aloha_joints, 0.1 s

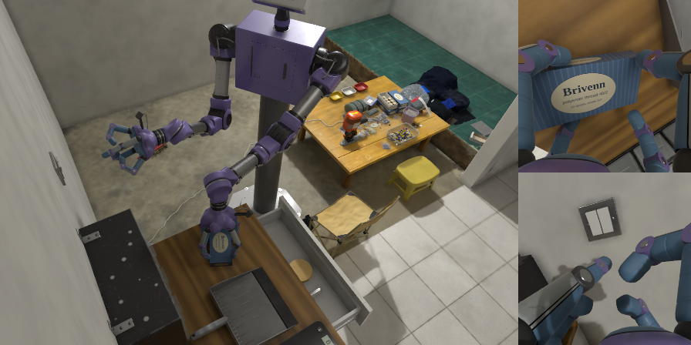R joints 21 -8 103 -46 -44 -160, 781 -345 449, 86 -49 10, -17 -48 -86, 14, tips 0 0 179, 34 0 132, 0 34 132, -34 0 132. L joints 52 -18 51 11 -108 -63, 806 105 182, 30 16 -94, 26 94 24, 113, tips 0 65 179, 68 0 179, -1 -68 179, -65 0 179. Camera 1441 464 1443, -62 -22 -75, -39 92 5
[0.914, -0.308, 0.889, 0.189, -1.884, -1.093, 0.58, 0.000, 0.065, 0.179, 0.068, 0.000, 0.179, -0.001, -0.068, 0.179, -0.065, 0.000, 0.179, 0.369, -0.142, 1.803, -0.799, -0.771, -2.798, 0.07, 0.000, 0.000, 0.179, 0.034, 0.000, 0.132, 0.000, 0.034, 0.132, -0.034, 0.000, 0.132]

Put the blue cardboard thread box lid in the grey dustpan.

[0.924, -0.307, 0.909, 0.207, -1.917, -1.091, 0.50, 0.000, 0.065, 0.179, 0.062, -0.004, 0.179, 0.004, -0.061, 0.178, -0.066, 0.000, 0.179, 0.369, -0.142, 1.803, -0.800, -0.771, -2.798, 0.08, 0.000, 0.000, 0.179, 0.034, 0.000, 0.132, 0.000, 0.034, 0.133, -0.034, 0.000, 0.132]
